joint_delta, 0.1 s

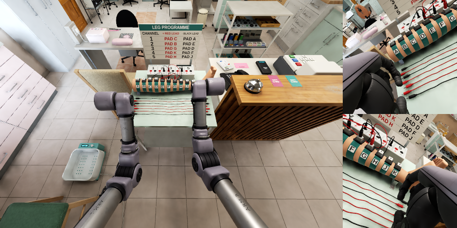R joints 42 -14 80 -17 -87 10, 666 -169 1026, -2 5 -100, 99 -13 -2, 8, tips 15 30 108, 22 64 109, 5 43 74, -11 40 66, -27 38 59. L joints 32 -7 102 -9 -98 6, 590 236 1026, -2 -5 -100, -99 -13 3, 9, tips 16 -30 109, 22 -63 110, 5 -44 74, -11 -40 66, -27 -38 60. Torso joints 802. Base. Head 0 60. Camera 227 0 1579, 50 0 -87, 0 -100 0

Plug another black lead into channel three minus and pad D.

R453516502438548493501t500499500i500500500m500500500r500500499l500500500 L488481416404608497500t500500500i500500500m500500500r500500500l500500500 E501500
